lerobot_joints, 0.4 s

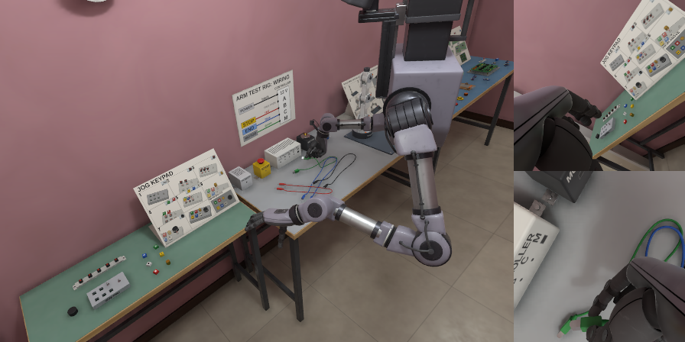R joints -10 27 100 37 -70 133, 428 -373 78, 60 60 -53, -29 -46 -84, 0, tips 14 36 124, 21 57 125, 5 45 63, -12 43 56, -28 40 51. L joints -22 32 128 0 -45 10, 442 383 263, 43 27 -86, -89 26 -37, 96, tips 15 12 123, 26 -105 124, 5 -106 125, -16 -106 122, -40 -102 103. Torso joints 577. Base. Camera 161 1093 1067, 30 -76 -58, -95 -28 -12
{"right_j1.pos": -9.9, "right_j2.pos": 27.4, "right_j3.pos": 100.2, "right_j4.pos": 37.4, "right_j5.pos": -70.5, "right_j6.pos": 133.0, "right_grip.pos": 0, "right_thumb_x.pos": 13.8, "right_thumb_y.pos": 35.9, "right_thumb_z.pos": 123.8, "right_index_x.pos": 21.3, "right_index_y.pos": 57.2, "right_index_z.pos": 124.9, "right_middle_x.pos": 5.0, "right_middle_y.pos": 44.7, "right_middle_z.pos": 62.8, "right_ring_x.pos": -11.8, "right_ring_y.pos": 42.7, "right_ring_z.pos": 55.7, "right_little_x.pos": -27.6, "right_little_y.pos": 39.7, "right_little_z.pos": 50.9, "left_j1.pos": -22.2, "left_j2.pos": 32.4, "left_j3.pos": 128.0, "left_j4.pos": 0.3, "left_j5.pos": -44.8, "left_j6.pos": 10.5, "left_grip.pos": 100, "left_thumb_x.pos": 15.0, "left_thumb_y.pos": 12.0, "left_thumb_z.pos": 123.1, "left_index_x.pos": 25.9, "left_index_y.pos": -105.4, "left_index_z.pos": 124.4, "left_middle_x.pos": 5.0, "left_middle_y.pos": -106.2, "left_middle_z.pos": 125.3, "left_ring_x.pos": -16.1, "left_ring_y.pos": -106.3, "left_ring_z.pos": 121.7, "left_little_x.pos": -39.7, "left_little_y.pos": -102.0, "left_little_z.pos": 103.2, "t1.pos": 576.8, "forward.pos": 0.0, "left.pos": 0.0, "turn_left.pos": 0.0}

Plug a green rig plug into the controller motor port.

{"right_j1.pos": -16.2, "right_j2.pos": 36.9, "right_j3.pos": 96.5, "right_j4.pos": 61.4, "right_j5.pos": -52.4, "right_j6.pos": 143.0, "right_grip.pos": 0, "right_thumb_x.pos": 18.8, "right_thumb_y.pos": 49.9, "right_thumb_z.pos": 118.8, "right_index_x.pos": 20.3, "right_index_y.pos": 43.4, "right_index_z.pos": 119.0, "right_middle_x.pos": 5.0, "right_middle_y.pos": 44.8, "right_middle_z.pos": 62.7, "right_ring_x.pos": -11.7, "right_ring_y.pos": 42.8, "right_ring_z.pos": 55.6, "right_little_x.pos": -27.6, "right_little_y.pos": 40.7, "right_little_z.pos": 50.9, "left_j1.pos": -22.2, "left_j2.pos": 32.4, "left_j3.pos": 128.0, "left_j4.pos": 0.2, "left_j5.pos": -44.8, "left_j6.pos": 10.5, "left_grip.pos": 100, "left_thumb_x.pos": 15.0, "left_thumb_y.pos": 11.9, "left_thumb_z.pos": 123.1, "left_index_x.pos": 25.9, "left_index_y.pos": -105.4, "left_index_z.pos": 124.4, "left_middle_x.pos": 5.0, "left_middle_y.pos": -106.2, "left_middle_z.pos": 125.3, "left_ring_x.pos": -16.1, "left_ring_y.pos": -106.3, "left_ring_z.pos": 121.7, "left_little_x.pos": -39.7, "left_little_y.pos": -102.0, "left_little_z.pos": 103.2, "t1.pos": 576.7, "forward.pos": -0.2, "left.pos": 0.0, "turn_left.pos": 0.0}
